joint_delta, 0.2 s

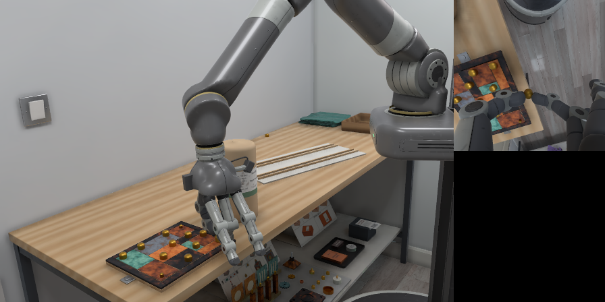R joints -39 45 2 92 -12 51 -106, 503 401 76, -4 3 -100, -68 73 5, 10, tips 0 -19 158, 30 116 164, 0 14 160, -30 119 162. Torso joints 715. Base. Camera 268 1203 510, 24 -93 -28, -97 -23 -5

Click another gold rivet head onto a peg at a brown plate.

R503570500363474573476490t500502499i500500500m500498498r500500499 B500500500
